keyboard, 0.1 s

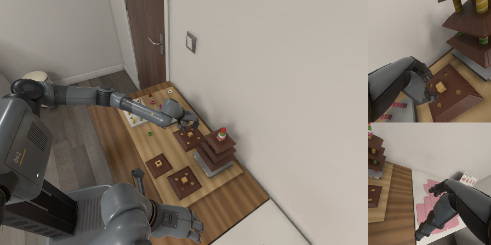R 8 570 104, 0 100 -1, 100 0 -6, 96, tips 17 -13 122, 29 106 123, 6 107 125, -18 107 121. L 71 777 603, 1 100 1, -88 1 -48, 36, tips 17 -20 124, 26 -73 125, 6 -73 125, -13 -40 66. Base. Camera 1664, 4 77 64, 100 -5 0

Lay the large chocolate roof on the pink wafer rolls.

R> d1 w1 L> d1 f4
